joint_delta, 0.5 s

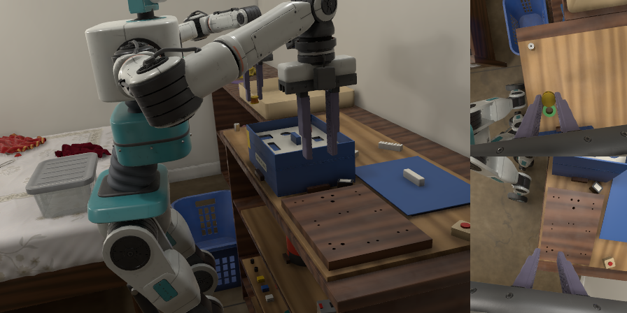R joints 93 82 -74 111 -83 107 -64, 370 -423 215, 0 0 -100, 100 7 0, 37. L joints 97 60 -87 124 95 -101 -22, 367 270 170, -1 11 -99, 100 8 0, 28. Torso joints 351. Base. Camera 132 -1187 510, 10 93 -35, 99 -14 -10

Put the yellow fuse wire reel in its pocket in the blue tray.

R501500501499501501500500 L510216495358523513645472 T499 B500500500
